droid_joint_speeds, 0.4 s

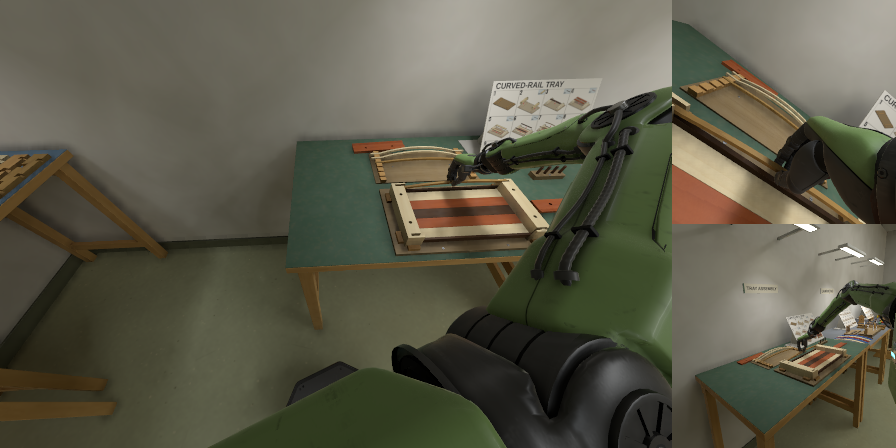R joints -56 115 68 6 130, 512 -635 69, 9 -6 -99, 93 -34 10, 3, tips 14 38 124, 24 56 126, 6 57 126, -10 38 58. Torso joints 693. Base. Head -23 52. Camera 120 -30 582, 57 -24 -78, -39 -92 0

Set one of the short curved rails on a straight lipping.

[-0.01, 0.02, -0.01, 0.00, -0.01, 1.00, 0.000, 0.000, 0.000, 0.000, 0.000, 0.000, 0.000, 0.000, 0.000, 0.000, 0.000, 0.000, -0.005, 0.000, 0.000, 0.000, 0.00, 0.00]
